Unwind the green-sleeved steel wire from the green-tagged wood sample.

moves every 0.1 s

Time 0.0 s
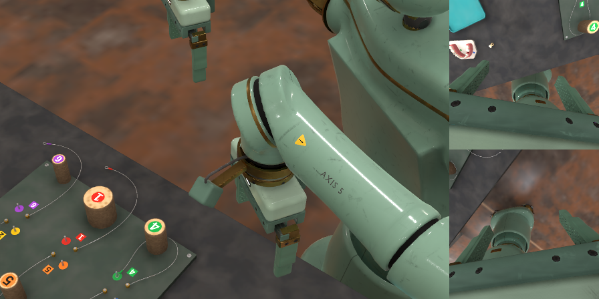C548 R485673458500600500463500593110e487632528 L511672367500600499463501593110e560626314

R501499500 L501499500500500500460
L495500502500499500460
L487500506500497500460
L477501510500495500460
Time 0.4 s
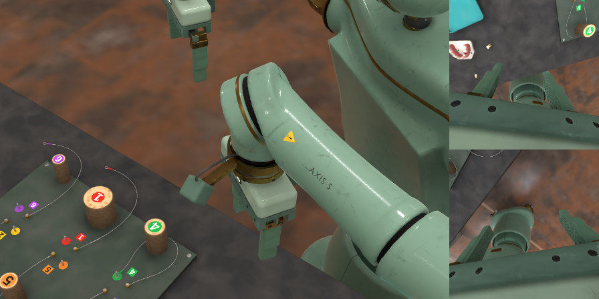C548 R485673457500600500463500593110e487632528 L508672369500600499461501592054e558626316

R500500501 L469502513500494500460
L462504515500492500500
L457507517500491501500
L454511518500490501500
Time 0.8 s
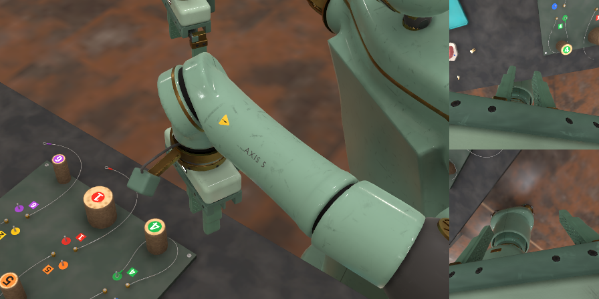C548 R485673458500600500463500593110e487632528 L490674376501600499450501587028e545625325

L454515518500490501500
L457521517501490501500
L459526516501490501500
L463532514500490501500
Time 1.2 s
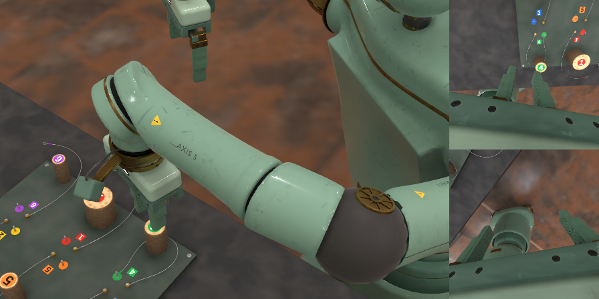C548 R485673458500600500463500593110e487632529 L474682382501600500439501579028e531631338

L468537513500490501500
L475542510500490502500
L481546507500491502500
L487544505500492501500
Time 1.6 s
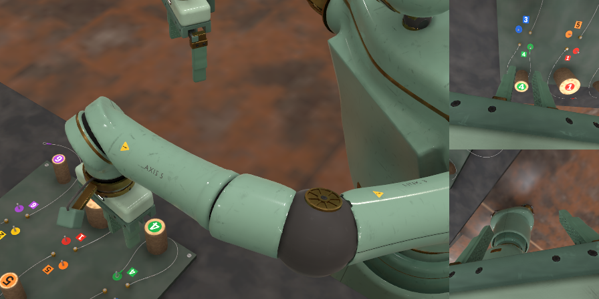C548 R485673458500600500463500593110e487632529 L462702387501600500427501569028e523642347

L492539504500492501500
L496532502500493501500
L499524500500495501500
L500514500
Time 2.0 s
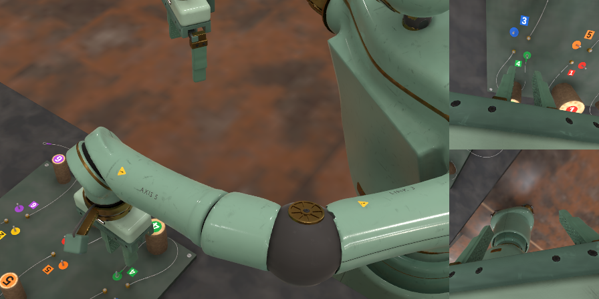C548 R485673458500600500463500593110e487632529 L460715387500600500422500562028e521650349

hold
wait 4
L501499500
hold
hold
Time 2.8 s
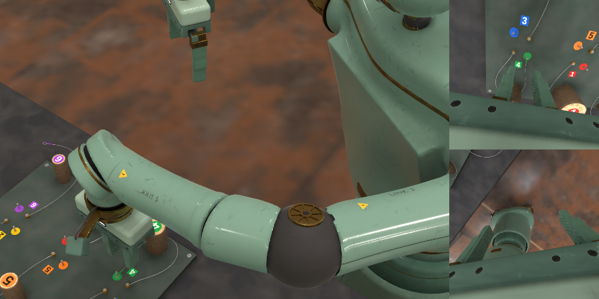C548 R485673458500600500463500593110e487632529 L460715387500600500422500562028e521650348

L500500500500499500485
L499507501500497500500
L499515501500496500500
L499518500500496500500
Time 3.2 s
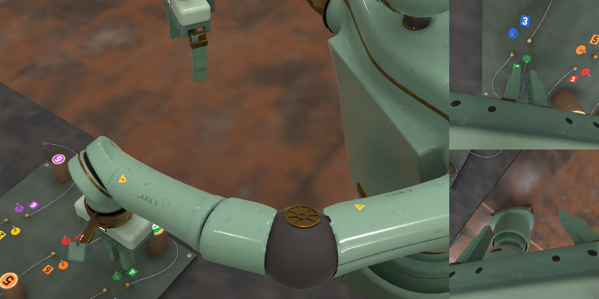C548 R485673458500600500463500593110e487632529 L460720388500600500419500559013e520652349

L500517500
L500512500
L500507500
L500503500
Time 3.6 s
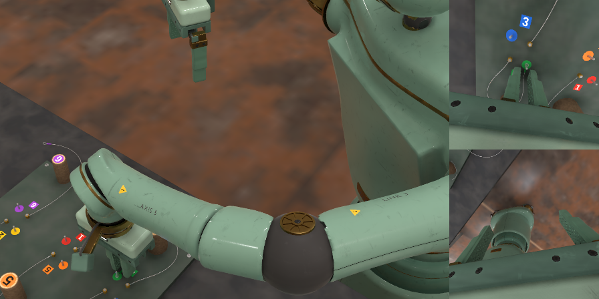C548 R485673458500600500463500593110e487632529 L459725388500600500418500558013e520656350

hold
L501500500
L501500500500500500487
hold
hold
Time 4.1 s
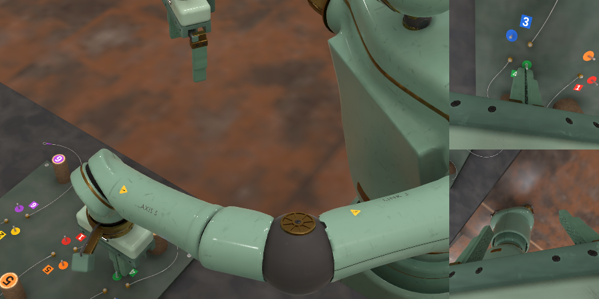C548 R485673458500600500463500593110e487632529 L459725387500600500418500558001e520656349

hold
hold
L500498500
L500495500
L501490501
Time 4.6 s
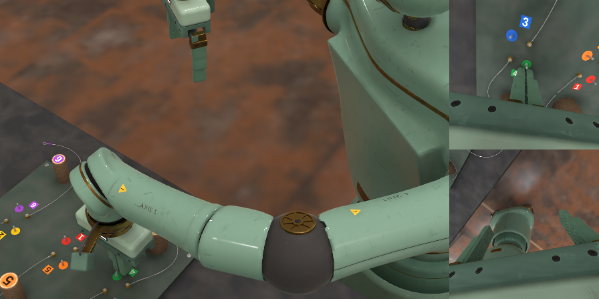C548 R485673458500600500463500593110e487632529 L459724387500600500418500558001e520655350

L501487501
L500488500
L500490500
L501494500
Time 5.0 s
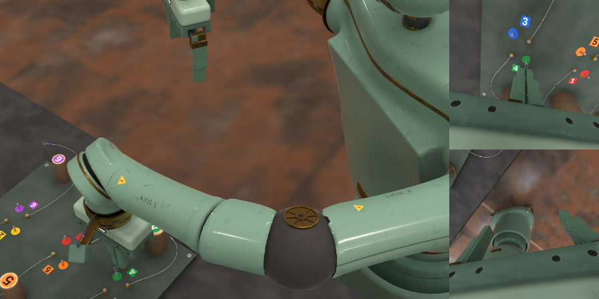C548 R485673458500600500463500593110e487632529 L459719388500600500418500558001e520653349

hold
hold
hold
L499498509500504500500
L497496519500509500500
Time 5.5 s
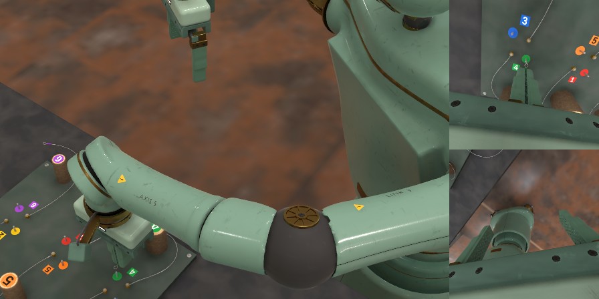C548 R485673458500600500463500593110e487632529 L459719389500600500420500560001e520652350

L498496528500513500500
L502496533500515500500
L509496535500516501500
L517496534500517501500
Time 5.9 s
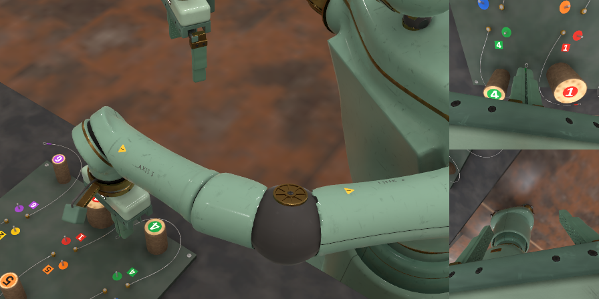C548 R485673458500600500463500593110e487632529 L460717402500600500434500575001e517653358

L526497529500517500500
L532499522500515500500
L537499511500511500500
L539499499
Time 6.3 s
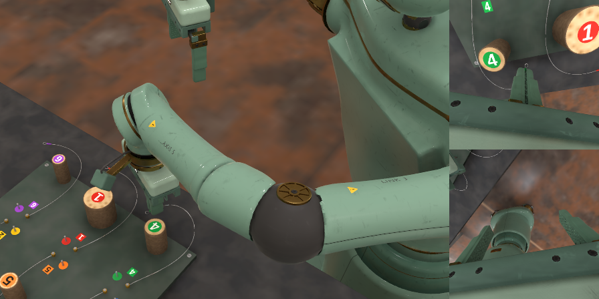C548 R485673458500600500463500593110e487632529 L473717412499600500452500588001e518650355

L534499485500497500500
L527499474501490499500
L516500468501485499500
L505501466500482499500
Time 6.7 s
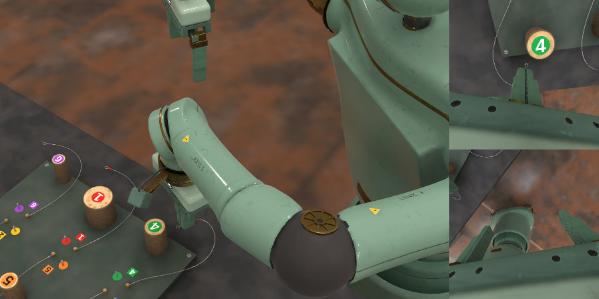C548 R485673458500600500463500593110e487632529 L484717402499600500443499582001e524647342

L495502468500480499500
L487503470500481499500
L483505473499481499500
L482508476499481500500
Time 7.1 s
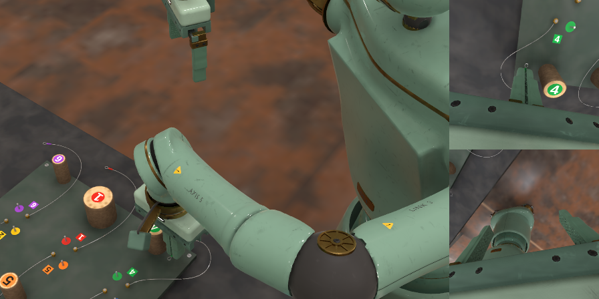C548 R485673458500600500463500593110e487632529 L480718389500600500422500562001e527647337

L483510479500483500500
L484510482500485500500
L487508486500488500500
L491506491500491501500
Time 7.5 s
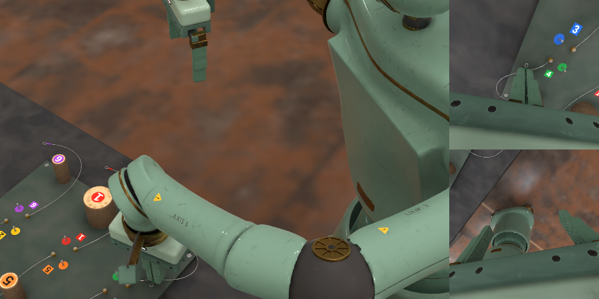C548 R485673458500600500463500593110e487632529 L473722382501600500410500543001e527649337

L496503496
hold
L500499500499500500500
hold
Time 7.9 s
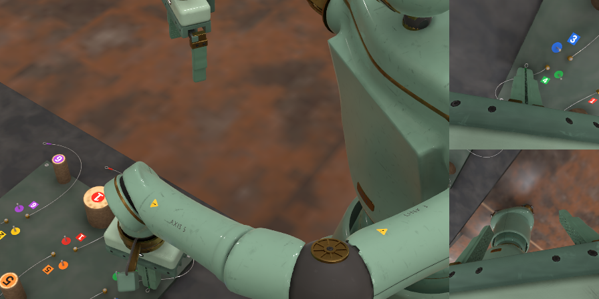C548 R485673458500600500463500593110e487632529 L471723380500600500408500539001e526650337

hold
L501500500500500500531
hold
hold
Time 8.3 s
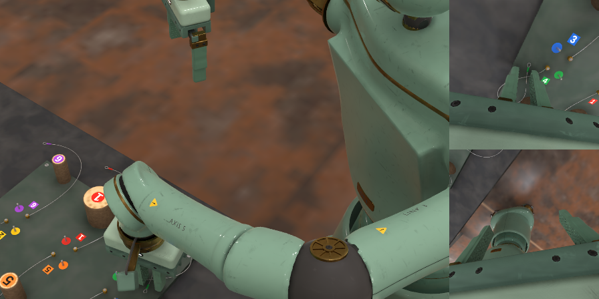C548 R485673458500600500463500593110e487632529 L471723380500600500408500539032e526650337

hold
L500498500
L500492501
L501485501
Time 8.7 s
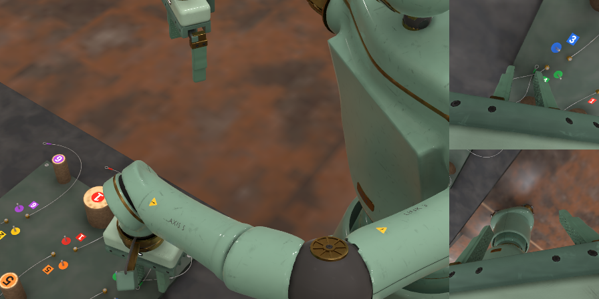C548 R485673458500600500463500593110e487632529 L471722380500600500408500539032e526649337

L501477501
L501469502500500500508
L502462504
L503458506
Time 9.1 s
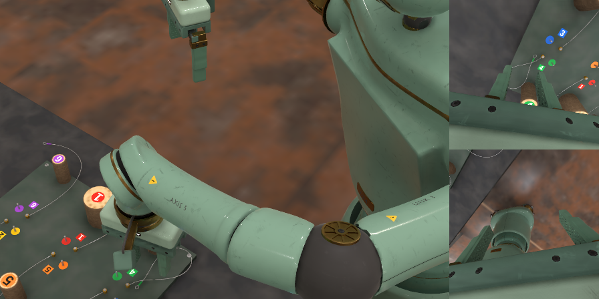C548 R485673458500600500463500593110e487632529 L472710381500600500408500539040e528642337

L504459508
L505464510
L505472510501500500500
L504480509
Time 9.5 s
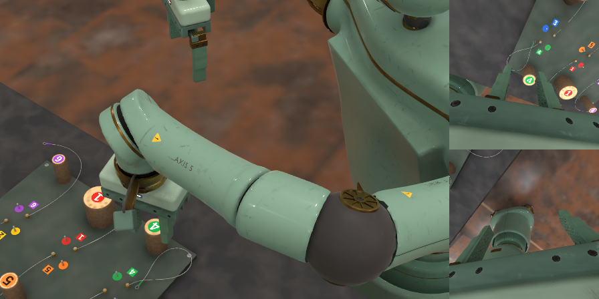C548 R485673458500600500463500593110e487632529 L473695385500600500408500539040e530633340

L502489505
hold
hold
L501500500
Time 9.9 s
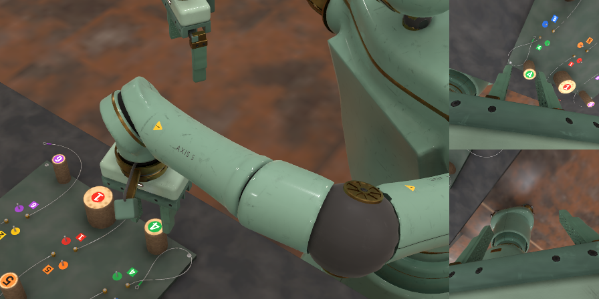C548 R485673458500600500463500593110e487632529 L474692386500600500408500539040e530631340

hold
hold
hold
hold
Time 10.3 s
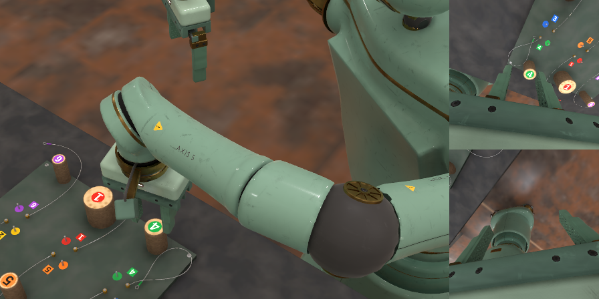C548 R485673458500600500463500593110e487632529 L474692386500600500408500539040e530631340

hold
hold
hold
hold
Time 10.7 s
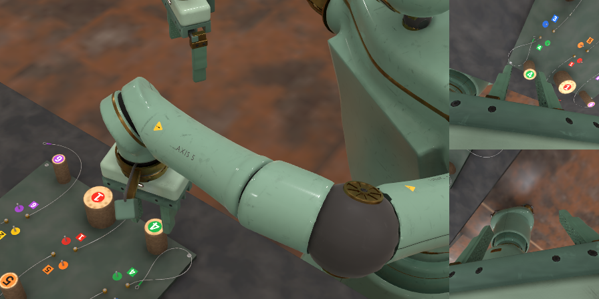C548 R485673458500600500463500593110e487632529 L474692386500600500408500539040e530631340

done
